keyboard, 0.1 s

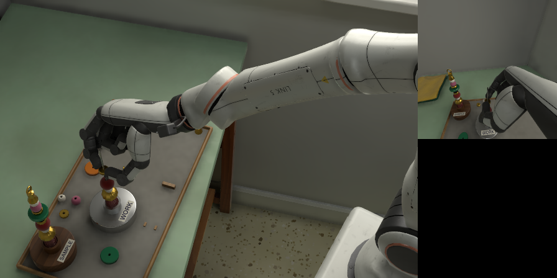R -194 985 652, -44 81 -38, -75 -10 66, 3, tips 25 47 155, 26 81 157, 9 63 92, -14 60 82, -31 59 74. Base. Camera 1144, 0 80 59, 100 0 0

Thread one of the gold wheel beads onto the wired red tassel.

> a1 f6 x3 thumb 0 1 0 index 0 -1 -1
